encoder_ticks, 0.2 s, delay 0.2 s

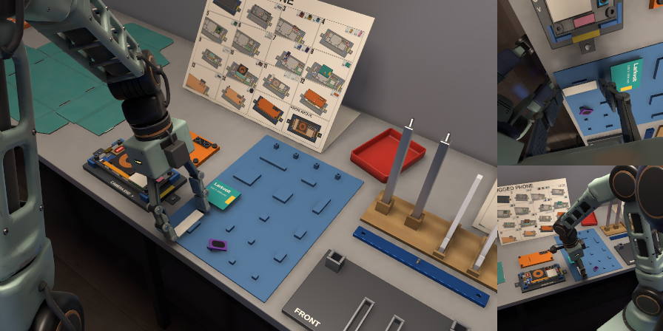R joints -17 17 -6 125 -17 47 131, 385 4 32, -7 -26 -96, 96 -29 1, 76. Torso joints 347. Base. Camera -87 -291 671, 68 25 -68, 36 -93 1
1856,2245,1981,3465,1855,2579,3533,76,347,0,0,2048

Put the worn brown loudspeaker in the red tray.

1868,2191,1992,3430,1906,2642,3481,76,347,0,0,2048
